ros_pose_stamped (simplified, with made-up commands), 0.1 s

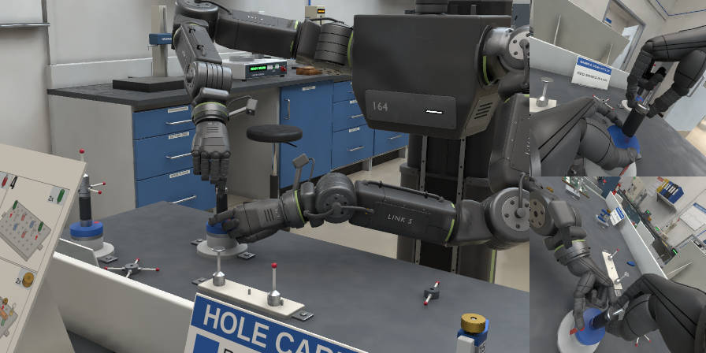R 503 -160 113, 0 0 -100, 71 70 0, 7, tips 11 25 105, 13 50 105, 6 38 60, -8 34 54, -18 34 48. L 499 -152 55, -11 -91 -41, -99 13 -2, 23, tips 18 -16 105, 17 -64 105, 5 -38 53, -8 -36 48, -18 -35 43. Base. Camera 1348 604 416, -76 -60 -24, -62 78 1
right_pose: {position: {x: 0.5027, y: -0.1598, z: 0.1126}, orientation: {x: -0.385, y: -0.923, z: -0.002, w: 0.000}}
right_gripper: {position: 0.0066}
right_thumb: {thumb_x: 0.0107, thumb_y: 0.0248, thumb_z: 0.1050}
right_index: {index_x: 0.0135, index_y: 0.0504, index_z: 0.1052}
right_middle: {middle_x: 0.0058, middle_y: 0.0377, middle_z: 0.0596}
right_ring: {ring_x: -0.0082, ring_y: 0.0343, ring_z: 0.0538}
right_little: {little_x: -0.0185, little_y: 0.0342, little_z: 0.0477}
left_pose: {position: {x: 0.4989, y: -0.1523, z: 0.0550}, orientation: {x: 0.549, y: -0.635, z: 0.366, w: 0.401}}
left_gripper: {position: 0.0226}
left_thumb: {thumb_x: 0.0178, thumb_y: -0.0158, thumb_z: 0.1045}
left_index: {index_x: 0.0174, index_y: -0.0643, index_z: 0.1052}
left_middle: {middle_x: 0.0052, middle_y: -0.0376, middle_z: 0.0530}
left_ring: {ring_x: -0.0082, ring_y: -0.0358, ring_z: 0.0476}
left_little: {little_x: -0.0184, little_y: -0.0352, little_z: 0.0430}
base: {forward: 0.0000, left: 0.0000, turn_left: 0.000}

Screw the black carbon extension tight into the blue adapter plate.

right_pose: {position: {x: 0.5034, y: -0.1599, z: 0.1121}, orientation: {x: -0.386, y: -0.923, z: -0.002, w: 0.001}}
right_gripper: {position: 0.0000}
right_thumb: {thumb_x: 0.0137, thumb_y: 0.0228, thumb_z: 0.1050}
right_index: {index_x: 0.0125, index_y: 0.0534, index_z: 0.1052}
right_ring: {ring_x: -0.0082, ring_y: 0.0343, ring_z: 0.0539}
right_little: {little_x: -0.0183, little_y: 0.0342, little_z: 0.0478}
left_pose: {position: {x: 0.4983, y: -0.1541, z: 0.0443}, orientation: {x: 0.556, y: -0.635, z: 0.354, w: 0.403}}
left_gripper: {position: 0.0071}
left_thumb: {thumb_x: 0.0128, thumb_y: -0.0228, thumb_z: 0.1035}
left_index: {index_x: 0.0134, index_y: -0.0573, index_z: 0.1042}
left_middle: {middle_x: 0.0052, middle_y: -0.0377, middle_z: 0.0537}
left_ring: {ring_x: -0.0082, ring_y: -0.0358, ring_z: 0.0475}
left_little: {little_x: -0.0181, little_y: -0.0352, little_z: 0.0428}
base: {forward: -0.0002, left: 0.0001, turn_left: 0.000}
